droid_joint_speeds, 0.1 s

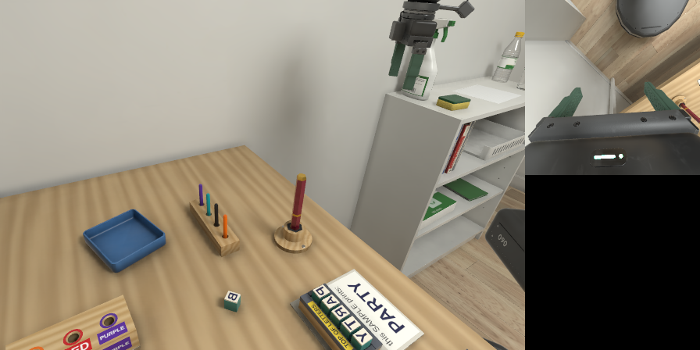R joints 40 24 88 0 68 -40, 356 -338 249, 0 0 -100, 0 100 0, 110. Torso joints 442. Camera 615 427 414, 5 -85 -52, -99 -9 6

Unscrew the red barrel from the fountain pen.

[-0.13, 0.02, 0.00, 0.00, -0.02, 0.39, 0.36, 0.000]
